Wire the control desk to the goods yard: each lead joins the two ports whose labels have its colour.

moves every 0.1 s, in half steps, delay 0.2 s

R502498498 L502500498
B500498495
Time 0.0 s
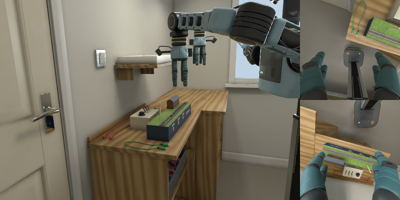C512 R565515559500600500492500400111t519434631i519566631m481566631r481434631e630470598 L526527469500600500508500600112t519566631i519434631m481434631r481566631e566483404

B499491483
B498482467
B498474452
L507496513 B497469441
R506502509 B496465434
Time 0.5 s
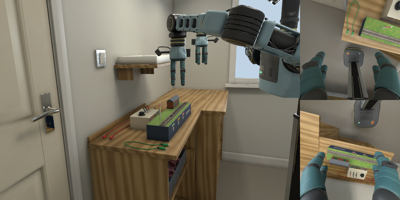C512 R571514568500600501485501401111t519434631i519566631m481566631r481434631e637469602 L526528481500600501515499599112t519566631i519434631m481434631r481566631e563484412

B495464431
B495465433
B496468439
B497473450
B498481463
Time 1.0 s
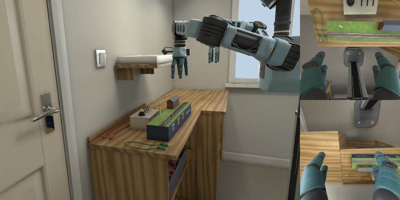C512 R598515602500600500463500407111t519434631i519566631m481566631r481434631e672470620 L535527527500600500536500593112t519566631i519434631m481434631r481566631e554483453

B499489479
hold
hold
hold
hold
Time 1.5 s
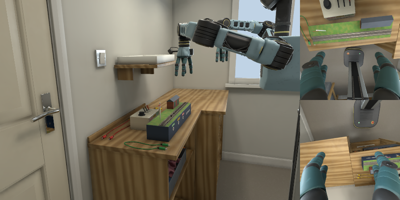C512 R615515615500600500453500412111t519434631i519566631m481566631r481434631e690469625 L543527549500600500547500588112t519566631i519434631m481434631r481566631e553484473

hold
hold
hold
hold
hold
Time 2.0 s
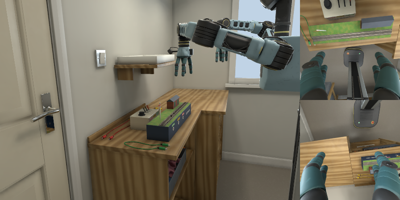C512 R615515615500600500453500412111t519434631i519566631m481566631r481434631e690470625 L543527549500600500547500588112t519566631i519434631m481434631r481566631e553483473

R500500500500502502500
R499506506501506504500
R495514517502510510500
R489522529503518514500e515516505
R483532540504524522500e522522506
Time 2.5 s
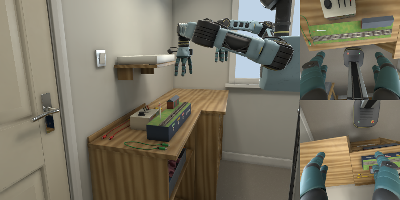C512 R614515616499600500452500412111t519434631i519566631m481566631r481434631e690470626 L543527549500600500547500588112t519566631i519434631m481434631r481566631e553483473

R479542551503530528500e528530507
R472552556502536534500e532542510
R466562559501538538500e533552514
R458570557500540545500e534564516
R450576548497538551500e532576516
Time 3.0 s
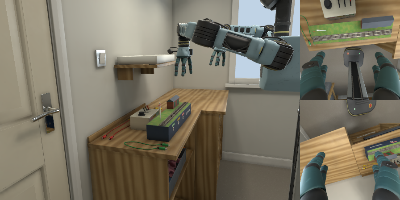C512 R610523625483598503436491423111t519434631i519566631m481566631r481434631e695475627 L543527549500600500547500588112t519566631i519434631m481434631r481566631e553483473

R437580530492534556500e528586517
R423580504487526561500e517594517
R405572471482518568500e503602518
R378540436477508584500e494608520
R357480411477494604500e481606518
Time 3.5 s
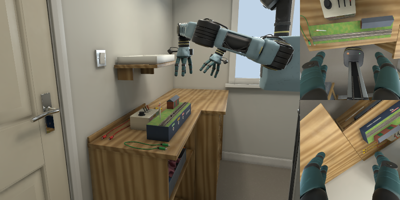C512 R597539634450586506428463441111t519434631i519566631m481566631r481434631e701490630 L543527549500600500547500588112t519566631i519434631m481434631r481566631e553483473

R354410403486478621500e474590515
R376366405510460626500e471574509
R413362406539444621500e465562507
R452388399565436610500e466558504
R488428384584430598500e466554502
